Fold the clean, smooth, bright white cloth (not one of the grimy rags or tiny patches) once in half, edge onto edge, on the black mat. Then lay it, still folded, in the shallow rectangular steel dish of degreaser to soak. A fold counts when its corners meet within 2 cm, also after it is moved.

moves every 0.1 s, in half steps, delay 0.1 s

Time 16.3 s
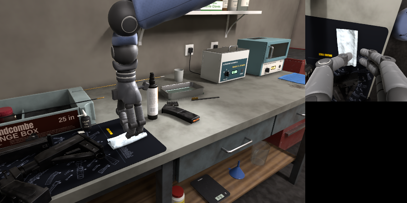C523 R474591395500600500559500419020t500478677i515521678m485521678e578466403

hold
R481504531507500504500
R460510562514500508500
R461520560518500513500
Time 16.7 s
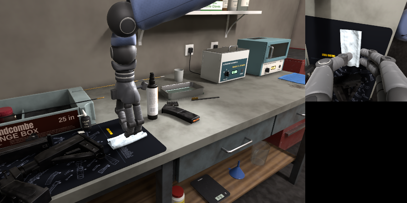C523 R470592402497600504558505419020t500478677i515521678m485521678e576467401

R471528539519500514500e490520494
R486534519514500511500e495518497
R495532504509500505500e493526496
R504520493505500503500e496524500
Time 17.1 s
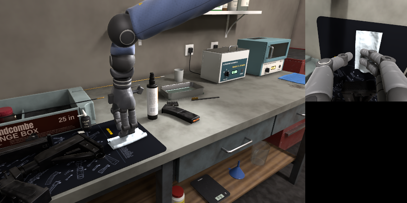C523 R466599408491599513558516420020t500478677i515521678m485521678e575470401

R506506487e497510498
R506504483e498508499
R507502481500498500500
R507502481i500504502m500504502
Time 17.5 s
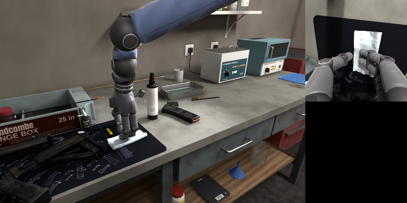C523 R467600405490598514558518420017t500478677i515517677m485517677e576470401

R509498482500498500500i500505502m500505502
R508484484498498499500i500506502m500506502
R506470487497498498500i500506502m500506502
R508462479491500495500i500502501m500502501
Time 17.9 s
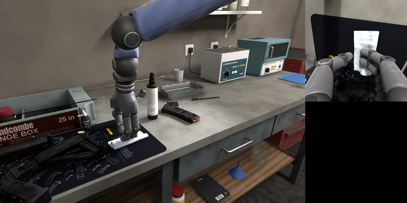C523 R468597403490599513559516421021t500478677i515522679m485522679e577468402

R518462467487500490500i500499500m500499500
R532470456482500487500i500498499
R540478454482500487500
R529488468489500491500
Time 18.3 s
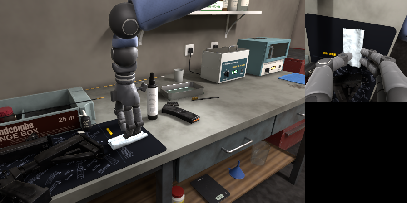C523 R474591395498600502560503420020t500478677i515521678m485521679e579465403

hold
R501498494
hold
R498498503
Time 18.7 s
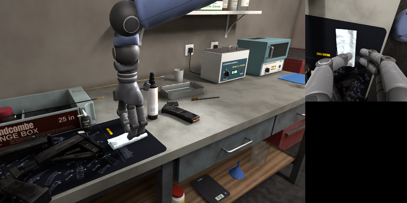C523 R475591393500600500560500420020t500478677i515521678m485521679e579465403

R482500529505500503500
R465506553510500506500e478514479
R459520559511500509500e472522476
R462530550511500509500e475532480
